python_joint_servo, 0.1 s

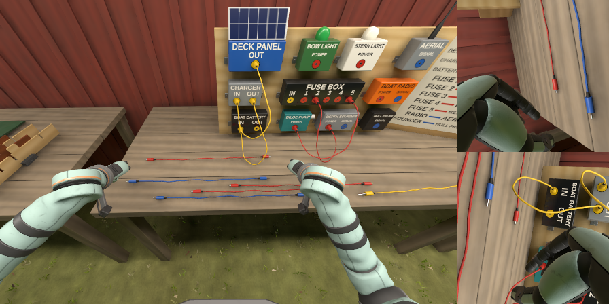R joints 24 22 -13 128 31 -111 12, 500 -249 126, 37 -60 -71, 85 52 0, 12, tips 13 22 104, 13 57 105, 5 37 63. L joints 17 57 -10 127 44 -89 21, 494 369 126, 36 61 -71, -86 51 1, 12, tips 13 -22 104, 13 -57 105, 6 -36 62. Torso joints 232. Base. Head 0 36. Camera 152 1 561, 72 0 -70, 0 -100 0
right.servo_j([0.423, 0.382, -0.223, 2.231, 0.539, -1.936, 0.211])
right.gripper.move(0.012)
right.move_thumb(0.013, 0.022, 0.104)
right.move_index(0.013, 0.057, 0.105)
right.move_middle(0.005, 0.037, 0.063)
left.servo_j([0.290, 1.000, -0.175, 2.212, 0.774, -1.547, 0.364])
left.gripper.move(0.012)
left.move_thumb(0.013, -0.022, 0.104)
left.move_index(0.013, -0.057, 0.105)
left.move_middle(0.006, -0.036, 0.062)
torso.move(0.232)
base.move(0.000, 0.000, 0.000)
head.move(-0.002, 0.631)

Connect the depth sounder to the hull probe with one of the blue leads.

right.servo_j([0.475, 0.292, -0.302, 2.128, 0.378, -1.965, 0.311])
right.move_index(0.013, 0.056, 0.105)
right.move_middle(0.005, 0.037, 0.062)
left.servo_j([0.348, 0.915, -0.222, 2.150, 0.695, -1.650, 0.454])
left.move_thumb(0.014, -0.022, 0.104)
left.move_index(0.013, -0.058, 0.105)
left.move_middle(0.006, -0.036, 0.061)
head.move(-0.005, 0.628)
